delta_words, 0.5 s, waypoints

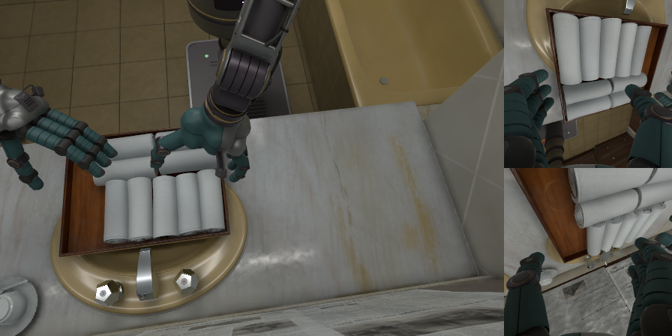R -458 749 264, 41 78 -47, 91 -40 13, 202, tips 0 -119 232, 37 116 235, 0 116 235, -37 116 235. L -128 763 294, -35 93 -12, -93 -36 -11, 175, tips 0 103 232, 37 -101 235, 0 -100 234, -37 -100 234. Camera 914, 2 94 34, 100 -2 0

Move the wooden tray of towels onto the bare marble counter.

R left 3 down 1 tipaway 0t500500500i500500500m500500500r500500500 L left 6 down 2 near 2 tipaway 0 close 1t500500500i500500500m500500500r500500500
